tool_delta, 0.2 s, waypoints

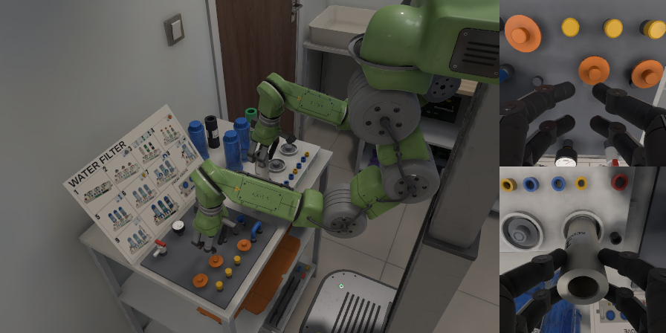R -4 761 904, -17 98 9, -50 0 -87, 27, tips 19 -21 146, 18 22 146, -18 22 146, -18 -22 146. L -150 828 636, -12 99 7, -50 0 -87, 15, tips 18 16 147, 18 -15 147, -18 -15 146, -18 16 146. Base. Camera 912, -4 66 75, 100 5 0

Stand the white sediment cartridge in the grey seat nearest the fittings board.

R501500502500500500503t500498500i500502500m500502500r500499500 L500500500500500500499t500501500i500500499m500500500r500500500 B500500500
